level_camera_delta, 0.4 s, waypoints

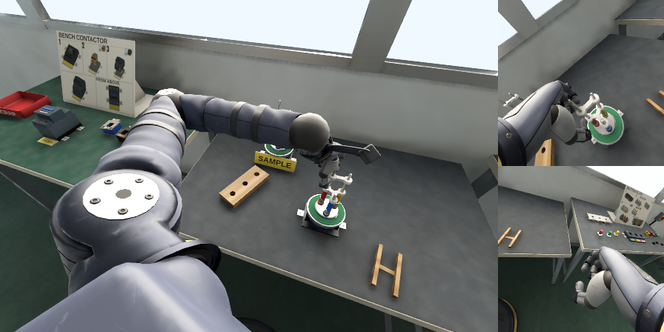R 495 366 -183, -17 97 19, 76 0 65, 11, tips 17 28 106, 18 66 108, 6 43 74, -10 40 66, -21 39 59. L 214 426 356, 17 98 -11, -60 1 -80, 19, tips 17 -23 106, 17 -71 107, 7 -44 73, -10 -41 64, -22 -40 57. Base. Head 50 47. Camera 608, 0 73 68, 100 0 0

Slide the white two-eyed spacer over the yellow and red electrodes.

R500500500500500500499t500500500i500500500m500500500r500500499l500500500 L495498503500500500516t498512508i498487509m500500500r500501502l501501502 B500500500
